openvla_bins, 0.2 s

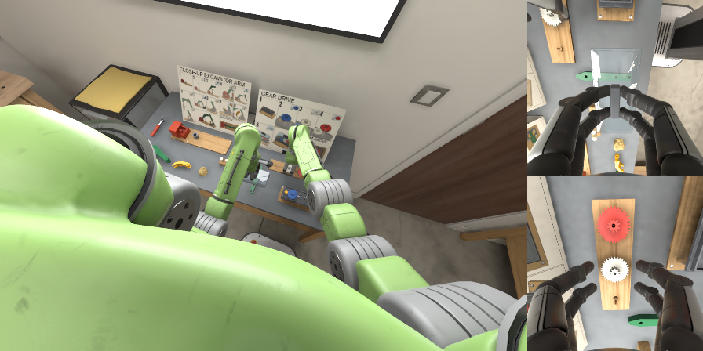R 140 -50 918, 0 42 91, -33 86 -39, 58, tips 19 -37 146, 18 37 147, -18 37 146, -18 -37 146. L -52 -14 786, 0 42 91, -34 86 -39, 7, tips 18 11 146, 18 -12 146, -18 -11 146, -18 12 145. Base. Camera 866, 0 -42 -91

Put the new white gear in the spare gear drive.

128 131 134 128 128 128 106 128 131 128 128 125 128 128 125 128 128 131 128 128 128 128 128 128 128 0 128 128 128 128 128 128 128 128 128 128 128 128 128 128 128
